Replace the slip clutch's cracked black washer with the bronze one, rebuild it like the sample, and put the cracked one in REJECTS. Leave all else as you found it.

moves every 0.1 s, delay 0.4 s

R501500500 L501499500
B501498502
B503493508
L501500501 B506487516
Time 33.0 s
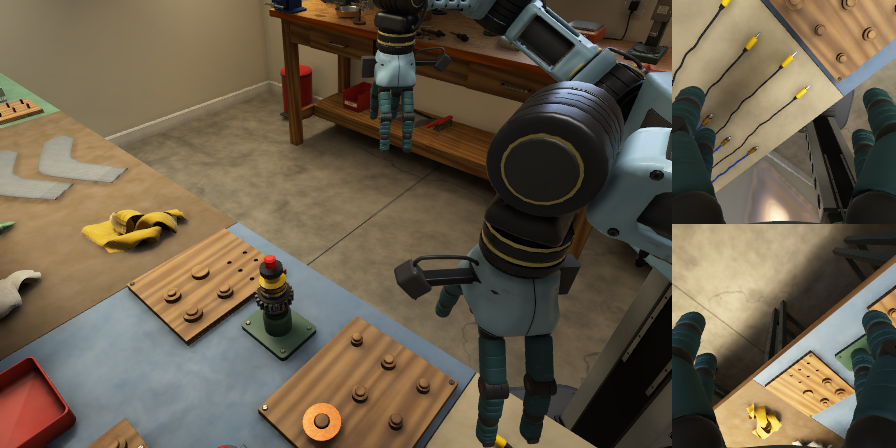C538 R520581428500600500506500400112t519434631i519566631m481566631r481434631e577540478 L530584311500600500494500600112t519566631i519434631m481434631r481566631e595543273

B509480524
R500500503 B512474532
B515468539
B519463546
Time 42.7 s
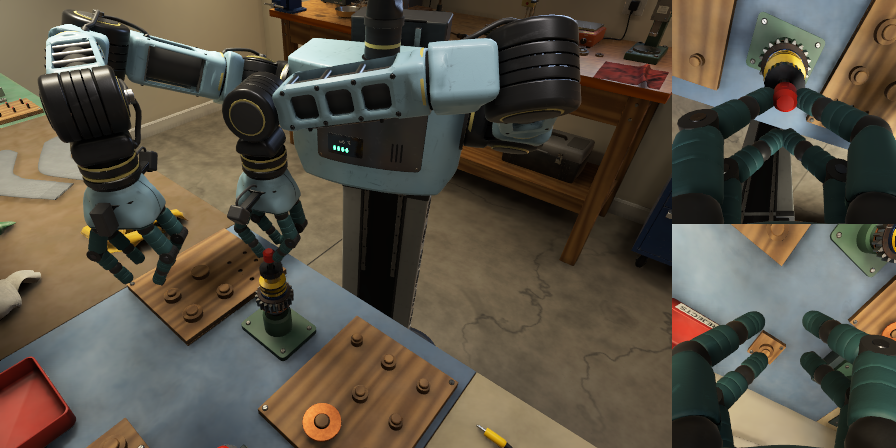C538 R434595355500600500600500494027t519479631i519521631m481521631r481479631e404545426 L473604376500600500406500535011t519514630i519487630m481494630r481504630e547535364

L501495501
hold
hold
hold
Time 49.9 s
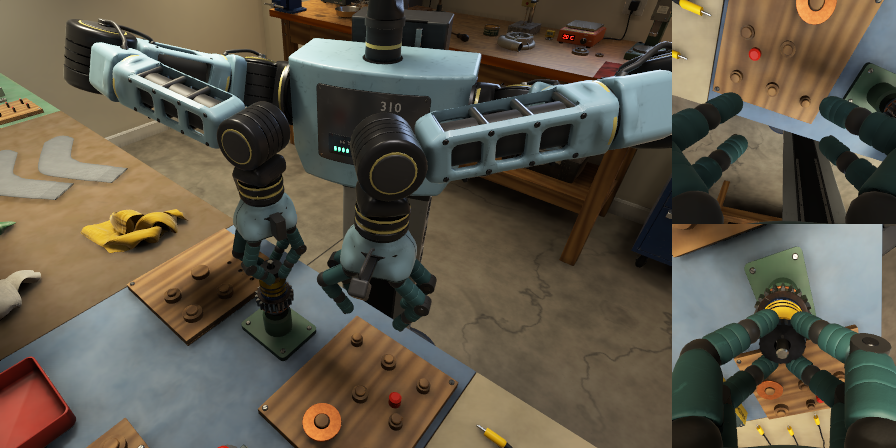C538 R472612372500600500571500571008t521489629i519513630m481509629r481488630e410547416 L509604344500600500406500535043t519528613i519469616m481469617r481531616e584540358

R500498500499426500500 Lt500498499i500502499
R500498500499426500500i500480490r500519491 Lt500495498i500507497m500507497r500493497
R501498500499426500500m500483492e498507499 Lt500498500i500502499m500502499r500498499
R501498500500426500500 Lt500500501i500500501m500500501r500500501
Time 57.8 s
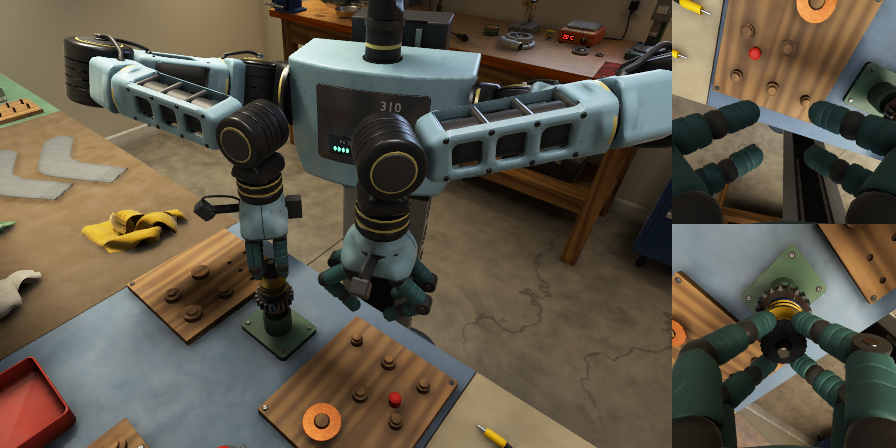C538 R471611372500600500477500597010t519487630i519513630m481513630r481487630e408551415 L509604344500600500406500535029t519523609i519477609m481477609r481523609e584540358

R501499501499426500500e499507499
R501498501500426500500
R501498501500426500500
R501498501500426500500
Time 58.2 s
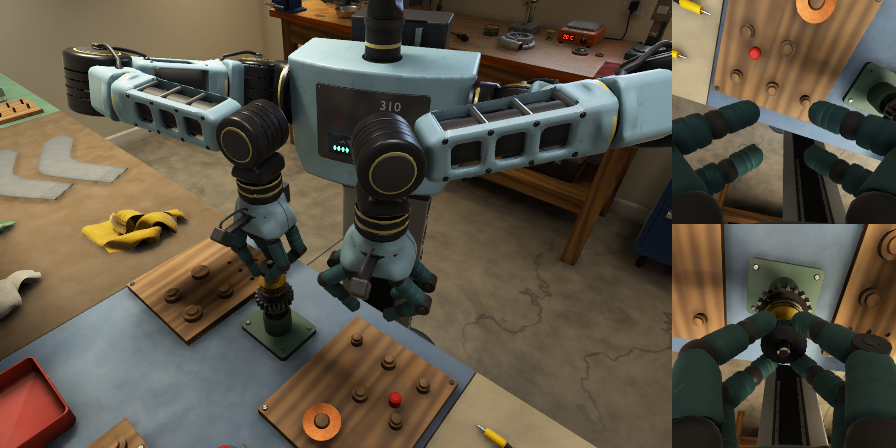C538 R471611372500600500410500543010t519487629i519513630m481513630r481487630e408554414 L509604344500600500406500535029t519523609i519477609m481477609r481523609e584539358

R501498501500426500500e500506498
R501498501500427500500
R501499501500427500500
R501499501500426500500
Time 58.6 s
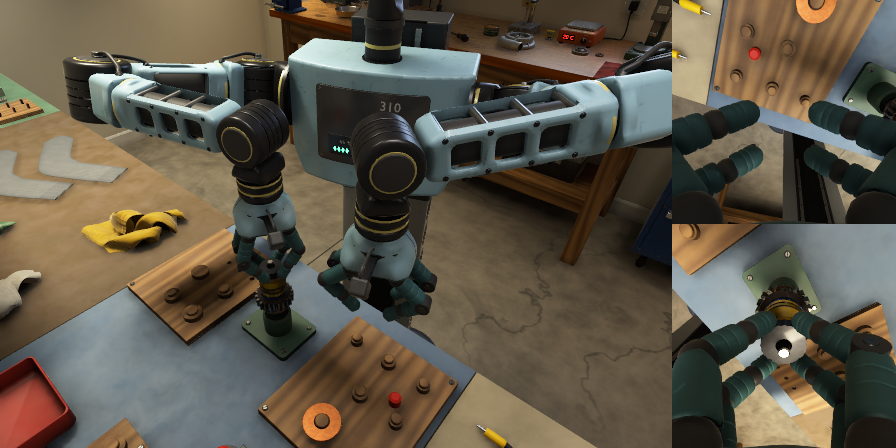C538 R471611372500600500415500447010t519487629i519513630m481513630r481487630e407558414 L509604344500600500406500535029t519523609i519477609m481477609r481523609e584540358

R501498501500426500500
R501498501500430500500e500504499
R501498501500451500500
R501499501500475500500
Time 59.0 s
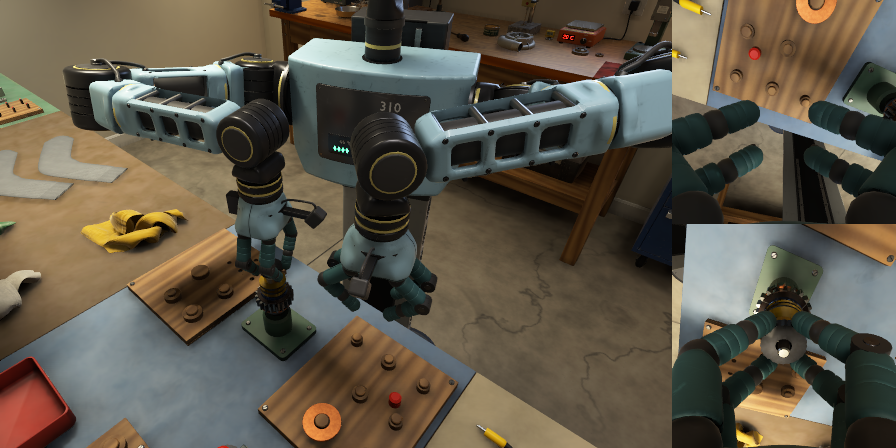C538 R471611372500600500488500401010t519487630i519513630m481513630r481487630e407561413 L509604344500600500406500535029t519523609i519477609m481477609r481523609e584540358

hold
Rt499505498i500490496m500491496r500509496
hold
hold
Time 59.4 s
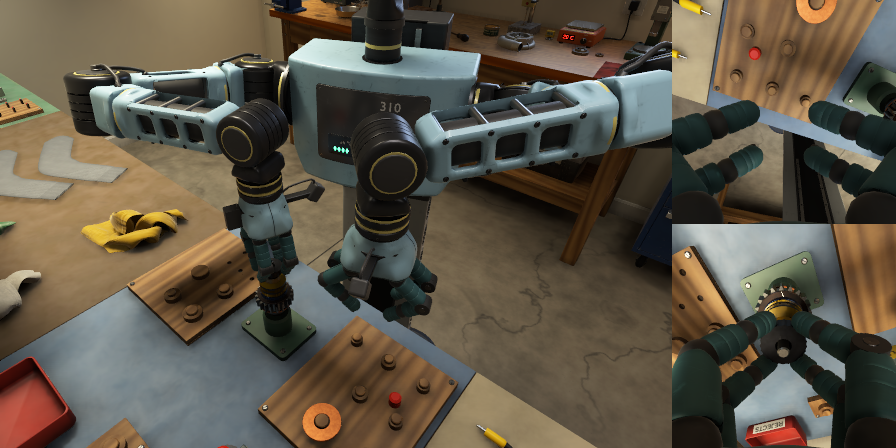C538 R471611372500600500549500413010t519487630i519513630m481513630r481487630e407562413 L509604344500600500406500535029t519523609i519477609m481477609r481523609e584540358

Rm500490496
R501498502
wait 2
Rt499505498i500491496m500492496r500508496
R501498502500501500500t499500500i500498499m500498499r500502499
Rt499494501i500505501m500506501r500495501
R501498502500505500500t500493501i500508501m500508501r500493501
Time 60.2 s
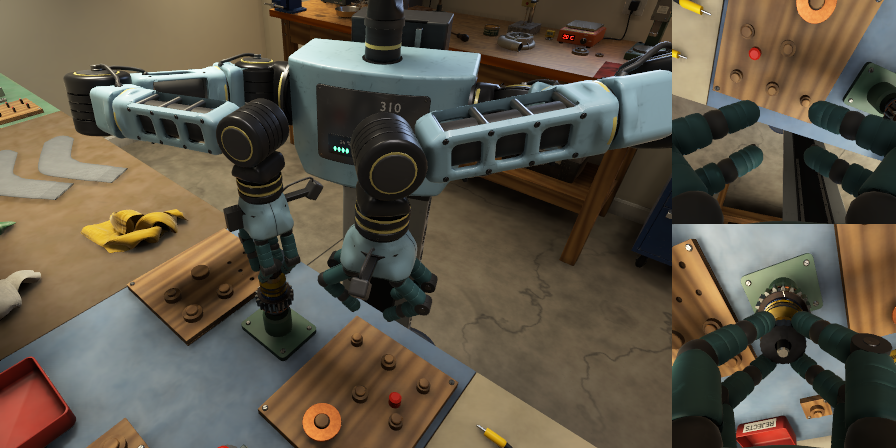C538 R471611372500600500551500414011t519486630i519513630m481513630r481486630e407562413 L509604344500600500406500535029t519523609i519477609m481477609r481523609e584540358

R501498501500525500500t500493501i500508501m500508501r500492501
R501499501500547500500m500507500r500493501
R501500501500564500500t500499500i500502500m500503500r500497500
R500500501500570500500r500500501e501493501
R500500501500573500500m500499500r500501500
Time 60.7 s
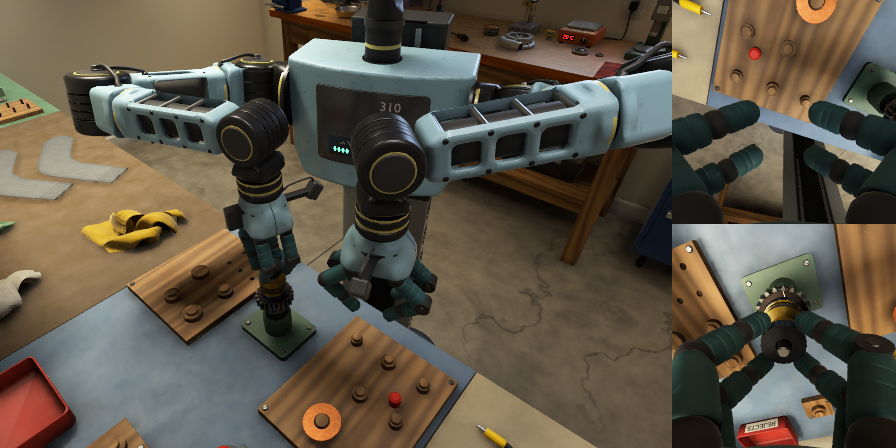C538 R471611372500600500547500412022t519480631i519518631m481518631r481482630e407561413 L509604344500600500406500535029t519523609i519477609m481477609r481523609e584540358

R500500501500573500500
R501499501500574500500
R500499501500574500500e501490502
R500499501500574500500
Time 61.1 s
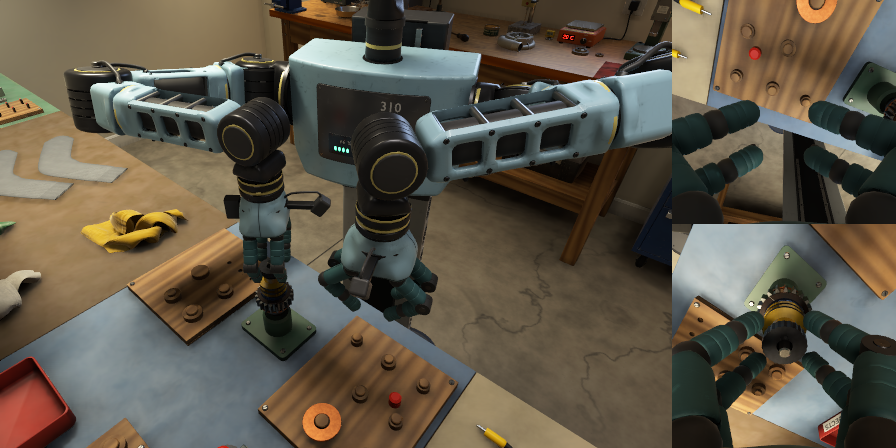C538 R471611372500600500486500401028t519478631i519522631m481523631r481477631e407560413 L509604344500600500406500535029t519523609i519477609m481477609r481523609e584540358

R500499501500574500500
R501500501500573500500
R501500501500573500500
R500500501500573500500e502490502
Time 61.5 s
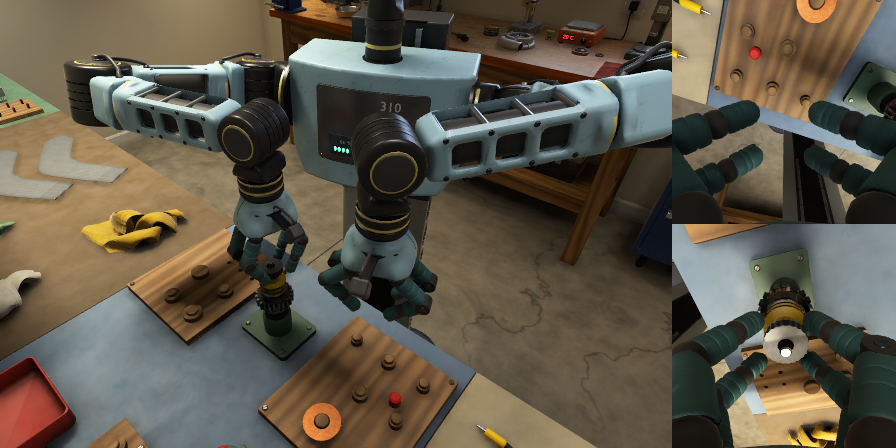C538 R471611372500600500414500449027t519478631i519522631m481522631r481478631e408558413 L509604344500600500406500535029t519523609i519477609m481477609r481523609e584540358

R500499501500574500500
R500499501500574501500
R501499501500574501500
R501500501500574500500
